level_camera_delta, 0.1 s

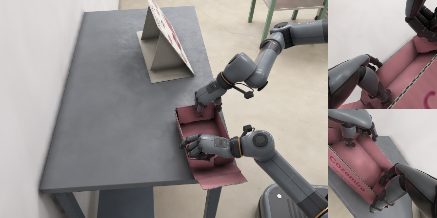R 129 797 744, -2 99 17, -96 2 -28, 42, tips 19 -4 125, 25 66 126, 6 44 75, -13 40 67. L 70 808 566, -58 81 6, 80 59 -11, 40, tips 18 -9 120, 27 -88 125, 6 -44 75, -13 -40 67. Base. Camera 845, -2 72 69, 100 3 0

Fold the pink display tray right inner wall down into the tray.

R496504505500500499485t499505501i500498499m500500500r500500500 L497516498499500499516t500518499i500503500m500499500r500500501 B500500500
